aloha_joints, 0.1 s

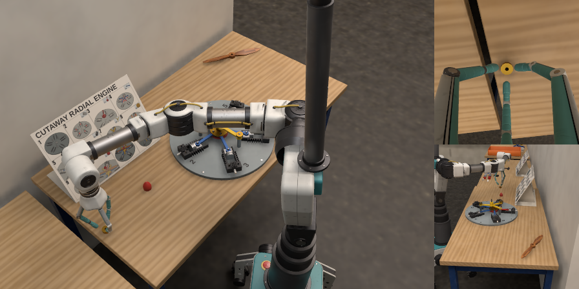R joints 94 0 -82 46 -98 93 25, 669 106 45, 0 -1 -100, -93 -36 0, 35, tips 0 -24 199, 21 12 200, -21 12 200. Torso joints 253. Base. Camera 154 799 1346, 11 -64 -76, -99 -17 -1
[1.643, 0.001, -1.439, 0.810, -1.709, 1.632, 0.437, 0.20, 0.000, -0.024, 0.199, 0.021, 0.012, 0.200, -0.021, 0.012, 0.200, 0.253, 0.000, 0.000, 0.000]

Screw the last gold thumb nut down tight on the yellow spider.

[1.631, 0.003, -1.443, 0.815, -1.716, 1.615, 0.436, 0.20, 0.000, -0.024, 0.200, 0.020, 0.012, 0.200, -0.021, 0.012, 0.200, 0.253, 0.000, 0.000, 0.000]
